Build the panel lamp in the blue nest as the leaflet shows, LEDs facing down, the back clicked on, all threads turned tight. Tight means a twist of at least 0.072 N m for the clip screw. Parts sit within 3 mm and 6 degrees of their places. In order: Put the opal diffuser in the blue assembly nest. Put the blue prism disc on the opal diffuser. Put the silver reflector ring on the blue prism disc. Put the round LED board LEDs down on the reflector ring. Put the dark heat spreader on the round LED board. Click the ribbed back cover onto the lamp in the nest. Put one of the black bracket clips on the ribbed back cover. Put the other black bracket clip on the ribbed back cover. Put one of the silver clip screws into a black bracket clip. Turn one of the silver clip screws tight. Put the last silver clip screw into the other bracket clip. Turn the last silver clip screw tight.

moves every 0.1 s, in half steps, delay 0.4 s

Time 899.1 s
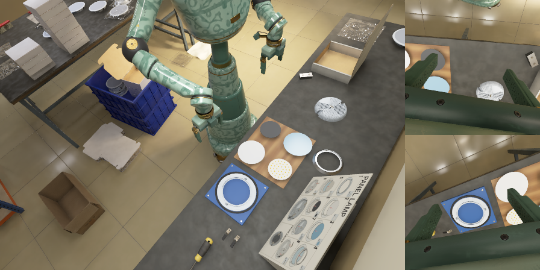C556 R474708388501600500575499566110e419623424 L549707474499600500575500566110e544665545

hold
L502498500
L513494499498504500500
L531486499497512497500e538496505
R500498502 L551476499495520497500e566490509
L572464500493526496500e588482512
L585452505493532494500e603472515
L595440513495538495500e618460521
L599428523497542495500e625444528
L603418536499542494500e627426537
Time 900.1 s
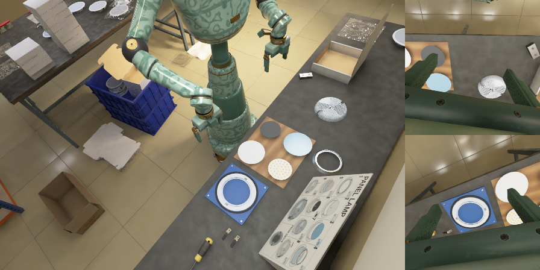C556 R474708388501600501575499566110e419623424 L555704474501600498581501559110e552664545

L598412549501542494500e621414546
L589408561505540497500e609404551
L578406571508536500500e593398558
L565408574510532502500e576398562
L550414577509526504500e558406562
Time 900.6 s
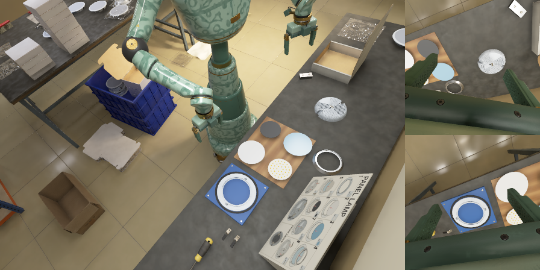C556 R474708388501600501575499566110e419623424 L583684479505600492597497523110e590647555

L533428571509520504500e540420558
L523442561507516504500e526436549
L514456548505512505500e515450540
L507472532503508505500e508466527
L503486515
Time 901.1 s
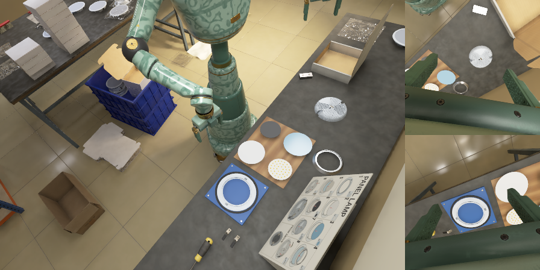C556 R474708388501600501575499566110e419623424 L601662497503600496600496495110e607626568

R500500500
hold
hold
R509486506494494499460
R520470513486488499460
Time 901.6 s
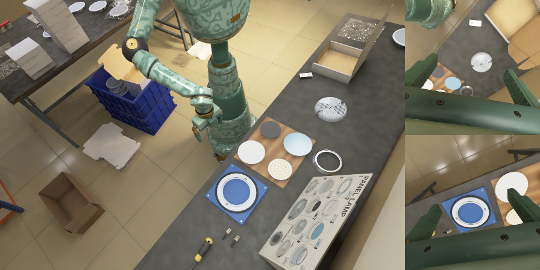C556 R474708388501600500575499566110e419622424 L604652508500600499599500485110e611614578

R535458524475476501460
R554452535465466502460
R563450541458460505460
R568452544455458508500
R568456544454458512500
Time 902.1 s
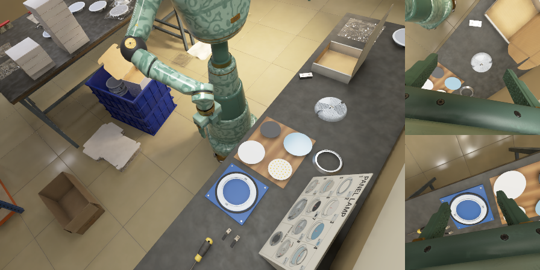C556 R476705389501600495572502570070e417621424 L604652507500600500599500485110e611614578

R568458544454460514500
R570458545453462518500
R570460545452464522500
R568464544451466526500
R564472543453470526500
